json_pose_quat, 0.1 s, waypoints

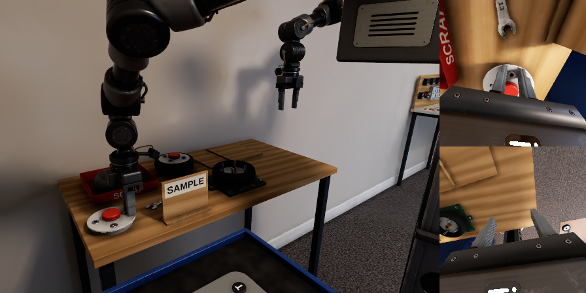R 440 -299 1066, 0 0 -100, -26 -96 0, 70. L 542 400 872, 0 0 -100, -95 31 0, 23. Base. Camera -46 770 1255, 59 -75 -30, -79 -62 1
{"right": {"position": [0.440, -0.299, 1.066], "rotation": [0.000, 0.991, -0.133, 0.000], "gripper": 0.070}, "left": {"position": [0.542, 0.400, 0.872], "rotation": [0.000, -0.586, 0.810, 0.000], "gripper": 0.023}, "base": [0.000, 0.000, 0.000]}

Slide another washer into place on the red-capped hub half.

{"right": {"rotation": [0.001, 0.991, -0.134, 0.004]}, "left": {"position": [0.542, 0.402, 0.892], "rotation": [-0.001, -0.591, 0.807, 0.000], "gripper": 0.027}, "base": [0.000, 0.000, -0.001]}
